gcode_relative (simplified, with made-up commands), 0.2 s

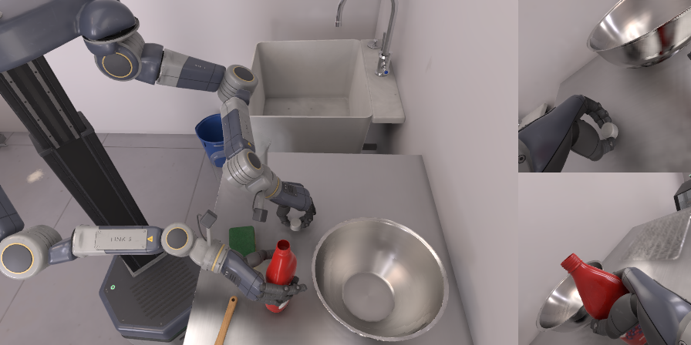R 662 227 120, 34 88 -34, 93 -36 0, 49, tips 15 12 124, 20 90 127, 4 63 126, -12 73 121, -28 81 109. L 537 356 28, 0 0 -100, -58 -82 0, 22, tips 16 -27 124, 24 -65 126, 6 -63 125, -10 -43 56, -22 -41 51. Camera 906 17 793, -55 37 -75, 62 78 -8

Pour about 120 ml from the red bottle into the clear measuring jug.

T1 G91 G1 X-3.5 Y0.4 Z21.9 A-0.3 B-0.5 C-0.5 S34.5
T2 G91 G1 X-4.3 Y4.0 Z24.3 A-0.7 B-1.2 C-1.5 S7.7
